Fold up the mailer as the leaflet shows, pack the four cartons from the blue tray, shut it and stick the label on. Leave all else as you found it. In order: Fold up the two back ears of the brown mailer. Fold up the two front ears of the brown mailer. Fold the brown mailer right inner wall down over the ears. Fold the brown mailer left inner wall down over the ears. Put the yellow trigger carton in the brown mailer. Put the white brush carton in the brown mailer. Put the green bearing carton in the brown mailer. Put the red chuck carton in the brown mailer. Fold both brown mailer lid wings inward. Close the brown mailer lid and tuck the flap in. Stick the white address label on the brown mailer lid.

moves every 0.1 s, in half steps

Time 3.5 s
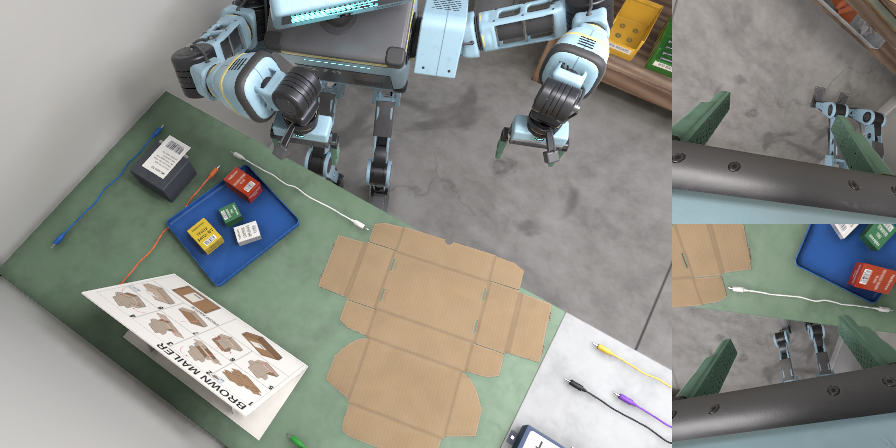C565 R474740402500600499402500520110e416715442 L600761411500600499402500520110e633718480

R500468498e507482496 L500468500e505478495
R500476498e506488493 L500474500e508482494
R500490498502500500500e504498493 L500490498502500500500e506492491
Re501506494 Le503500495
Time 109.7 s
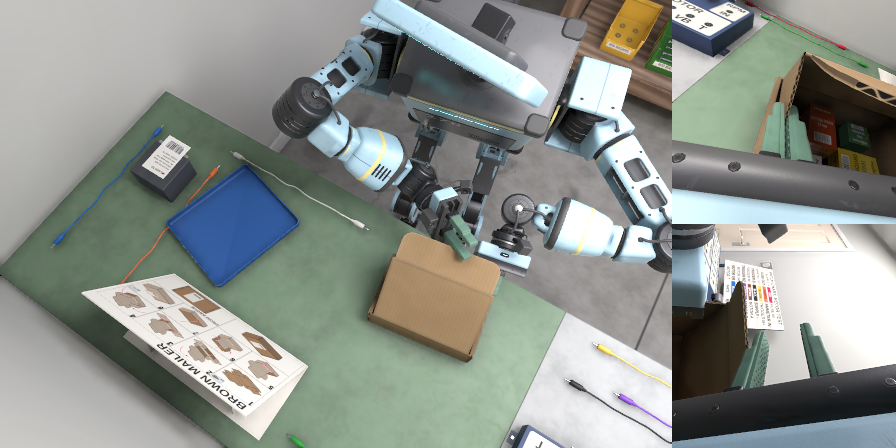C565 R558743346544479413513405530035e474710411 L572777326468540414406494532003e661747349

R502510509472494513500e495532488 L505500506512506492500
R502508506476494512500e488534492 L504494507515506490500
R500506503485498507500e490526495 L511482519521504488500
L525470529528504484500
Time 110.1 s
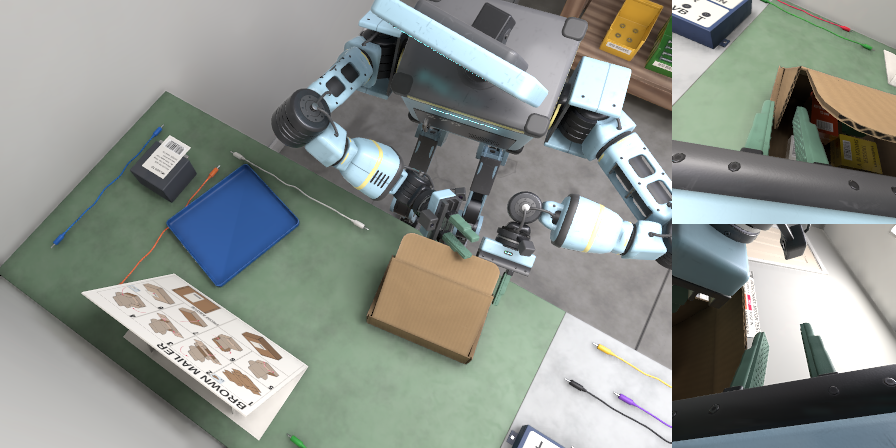C565 R559744348549468419520414546035e473716409 L573776328468551420407497535022e664743350

L552464500536504480500
L577462461543504477500
Re502502499 L575464437549502474500e554460536
L553468429550502476500e506464510
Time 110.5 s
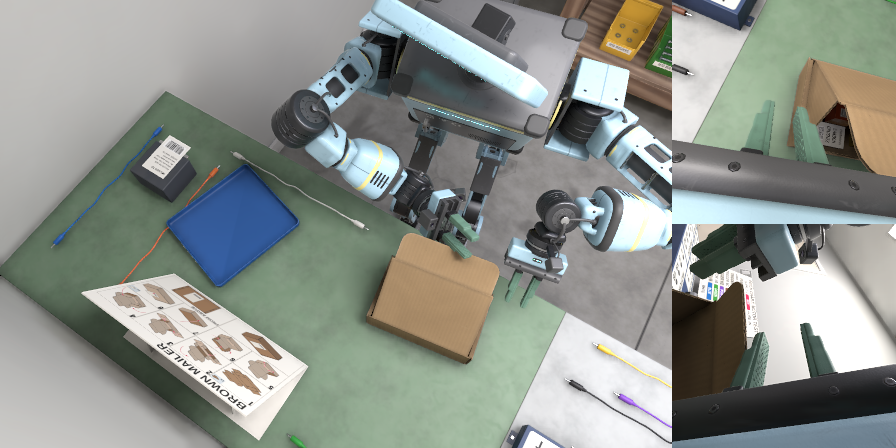C565 R559744348549468419520414547035e472716409 L587767323476577441407500537022e676734357

L514478427547502478500e460472481
L482488429544502481500e426476463
L463496432540500482540
L449506441535500483540
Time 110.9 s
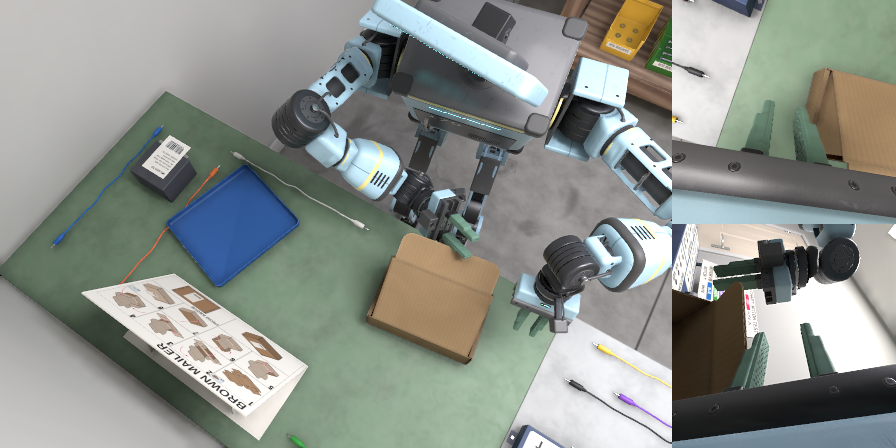C565 R559744348549468419520414547035e473716409 L585763308487595471408499539027e662728351

L436520449531500484540
L423530458528498487538
L415540468524498488500
L410550477518500490500
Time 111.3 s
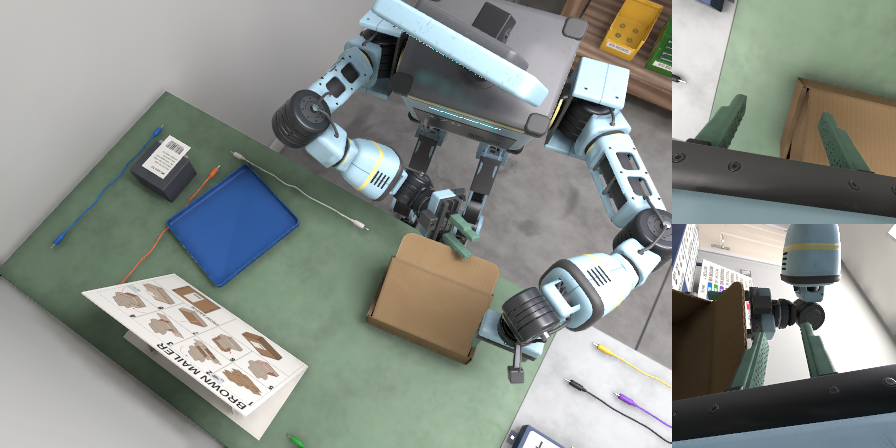C565 R559744348549468419520414547035e473716409 L570769299496600493408500539080e634729344

L402558489513500494500
L396566501507498496500
L394572514503498497500e390526522
L408570518
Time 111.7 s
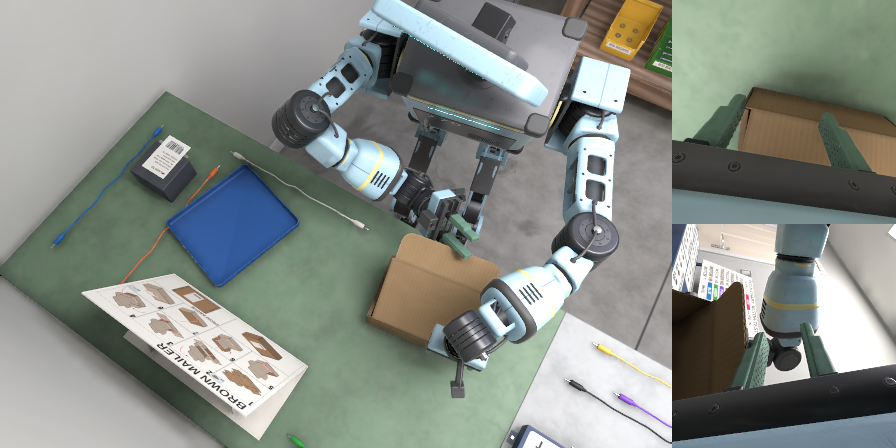C565 R559744348549468419520414547035e473716409 L548782299500600501408499539080e608734347

L449560514
L488546510
L508528512498500501500
L509514516
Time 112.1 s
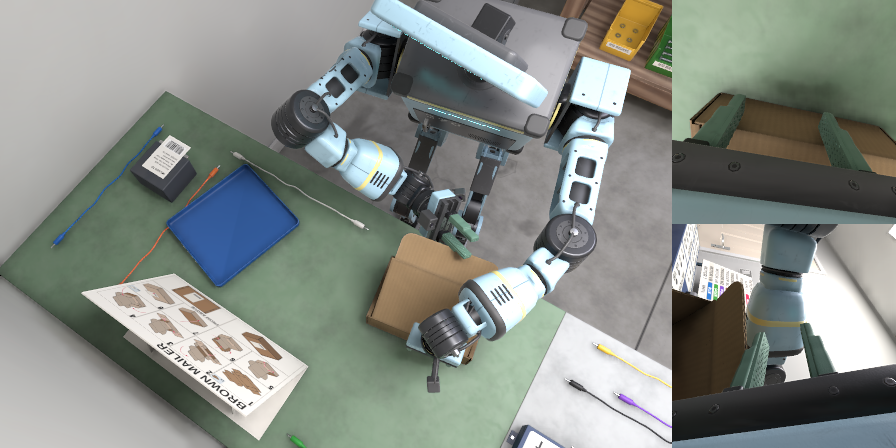C565 R559744348549468419520414547035e473716409 L542792302500600500408500538080e604739348

L509504516
L508502512
hold
hold
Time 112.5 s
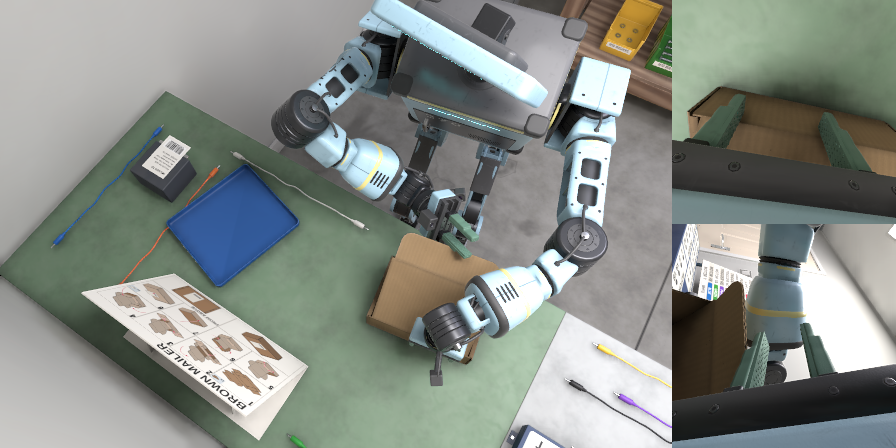C565 R559744348549468419520414547035e473716409 L543792305500600499408500539080e608739346

R496518495
R496534495502500499500
R495546494e491546489
R494552490503500497500e488562489
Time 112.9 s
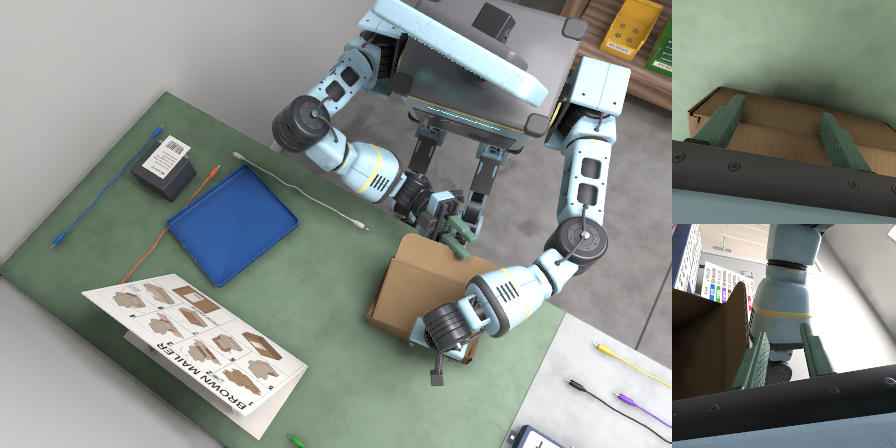C565 R559749349550468420520414547034e472721408 L543792305499600499408500538080e608739346

R490554482507502496500e489554491
R490548479515502493500e493534495
R489542475537506482500e494516500 L501502504
R488536471561512469500e494496502
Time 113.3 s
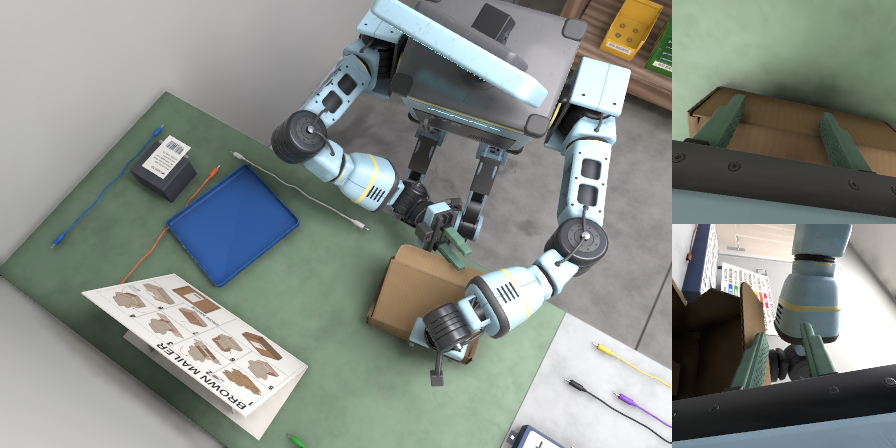C565 R558758345546476415515407534035e470729407 L543792305499600499408500538080e608739346

R488536471578516465500e494480508 Le500500500
R489542472585516464500e496466511 Le500502500
R489544475585516467500e500450513
R490548479582514473500e508448512
